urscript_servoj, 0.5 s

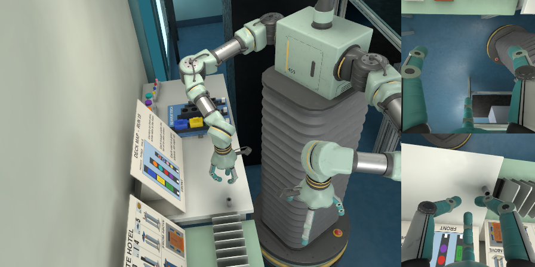R joints 84 10 -106 90 110 -87 71, 476 7 109, 0 0 -100, 81 58 0, 28, tips 0 -23 147, 19 11 147, -19 11 147. L joints 83 65 -75 105 -133 124 -93, 456 383 269, 0 0 -100, 0 -100 0, 142, tips 0 82 147, 71 -41 147, -71 -41 147. Torso joints 511. Base. Camera 962 723 1136, -36 -64 -67, -81 57 -11
servoj([1.4698, 0.1775, -1.8445, 1.5673, 1.9119, -1.5231, 1.2440]) # right
rq_move(204) # right
set_thumb([0.000, -0.023, 0.147]) # right
set_index([0.019, 0.011, 0.147]) # right
set_middle([-0.019, 0.011, 0.147]) # right
servoj([1.4559, 1.1325, -1.3059, 1.8404, -2.3288, 2.1584, -1.6214]) # left
rq_move(0) # left
set_thumb([0.000, 0.082, 0.147]) # left
set_index([0.071, -0.041, 0.147]) # left
set_middle([-0.071, -0.041, 0.147]) # left
set_torso([0.511])
set_base([0.000, 0.000, 0.0000])

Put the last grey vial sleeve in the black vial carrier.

servoj([1.4107, 0.0278, -1.8152, 1.3111, 1.9189, -1.5318, 1.0829]) # right
rq_move(205) # right
set_thumb([0.000, -0.022, 0.147]) # right
set_index([0.018, 0.011, 0.146]) # right
servoj([1.4569, 1.1306, -1.3058, 1.8427, -2.3293, 2.1603, -1.6184]) # left
set_base([0.000, 0.000, -0.0004])
